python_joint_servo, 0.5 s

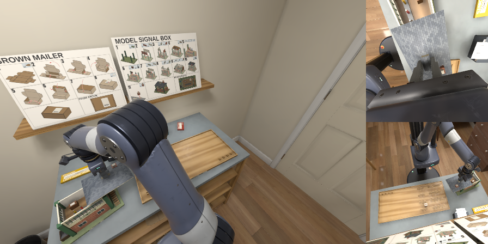R joints -31 35 78 -1 68 -69, 476 245 208, 0 -1 -100, 99 17 0, 21. Torso joints 516. Base. Camera 16 111 755, 68 -39 -62, -50 -87 0
arm.servo_j([-0.536, 0.607, 1.354, -0.011, 1.183, -1.199])
arm.gripper.move(0.021)
torso.move(0.516)
base.move(0.000, 0.000, 0.000)

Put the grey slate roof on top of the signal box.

arm.servo_j([-0.666, 0.690, 1.231, -0.003, 1.224, -1.090])
arm.gripper.move(0.017)
